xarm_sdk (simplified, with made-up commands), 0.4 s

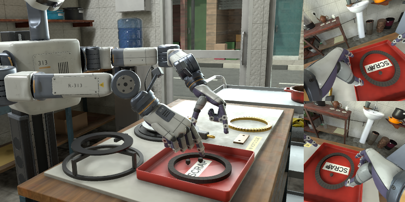R 743 -18 103, -3 41 -91, 100 7 0, 62, tips 15 -6 124, 15 99 125, 6 43 74, -10 40 66, -22 39 60. L 712 157 105, 11 -38 -92, -96 -27 0, 62, tips 15 6 124, 15 -99 125, 6 -43 74, -10 -40 66, -21 -39 60. Base. Camera 1181 -619 406, -65 72 -23, 75 67 -3
right.set_servo_cartesian([743.0, -17.6, 103.4, -179.8, -24.1, 93.8])
right.set_gripper_position(548)
right.move_thumb(14.6, -5.7, 124.2)
right.move_index(14.9, 98.9, 125.1)
right.move_middle(6.2, 43.5, 74.3)
right.move_ring(-9.8, 40.0, 65.8)
right.move_little(-21.6, 39.4, 59.6)
left.set_servo_cartesian([712.1, 156.9, 104.7, -179.8, -23.4, -74.2])
left.set_gripper_position(551)
left.move_thumb(14.5, 5.7, 124.1)
left.move_index(15.1, -99.4, 125.3)
left.move_middle(6.2, -43.4, 74.0)
left.move_ring(-10.3, -39.9, 66.3)
left.move_little(-21.2, -39.1, 59.8)
base.move(0.0, 0.0, 0.0)

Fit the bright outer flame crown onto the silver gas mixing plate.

right.set_servo_cartesian([742.6, -12.5, 103.6, -179.8, -23.8, 93.9])
right.move_thumb(14.8, -5.7, 124.2)
right.move_index(14.8, 98.9, 125.1)
right.move_middle(6.2, 43.5, 74.4)
right.move_ring(-9.8, 40.0, 65.9)
right.move_little(-21.5, 39.5, 59.7)
left.set_servo_cartesian([711.6, 161.8, 104.3, -179.9, -23.8, -74.1])
left.move_thumb(14.7, 5.9, 124.1)
left.move_index(15.2, -99.4, 125.3)
left.move_middle(6.2, -43.5, 74.1)
left.move_ring(-10.4, -39.9, 66.3)
left.move_little(-21.7, -39.1, 59.2)
base.move(-17.9, 70.5, 9.5)
